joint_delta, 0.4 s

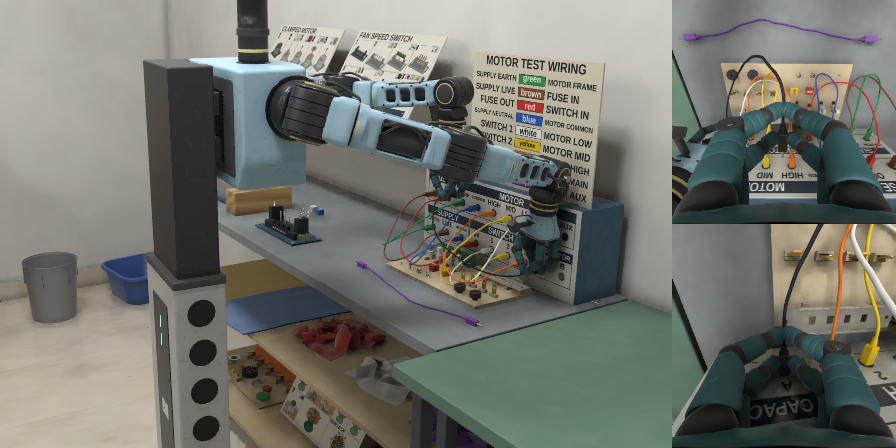R joints 72 26 -86 45 89 -75 -78, 601 -233 863, -1 14 -99, -8 99 14, 0, tips 18 -5 129, 19 5 130, -19 11 131, -19 -11 131. L joints 83 -6 -80 65 79 -97 -17, 473 -91 1017, 0 0 -100, -7 100 0, 0, tips 19 4 129, 19 -6 130, -19 -12 131, -19 9 130. Torso joints 746. Base. Camera -539 -1528 1437, 44 86 -27, 89 -45 1

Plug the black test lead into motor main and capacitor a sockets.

R513543480575509506535522t500485501i500515501m500509500r500492500 L500502500507500499505500t500478485i500535473m500538473r500463473 B500500501
